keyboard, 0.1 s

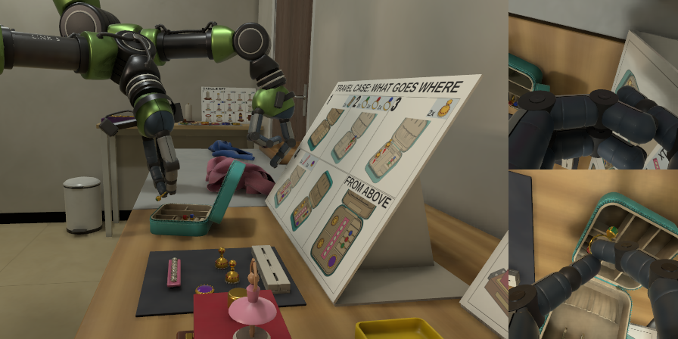R -136 159 631, 22 97 -5, -45 15 88, 7, tips 0 -3 142, 12 7 146, -12 35 147. L 20 133 796, -18 96 -23, 95 23 21, 0, tips 0 28 145, 12 22 98, -12 22 97. Base. Camera 1040, 1 20 98, 100 -3 0

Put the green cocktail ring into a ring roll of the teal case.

R> r1 s1 i1 x3 L> a3 r1 w1 index 0 -1 4 middle 0 -1 4
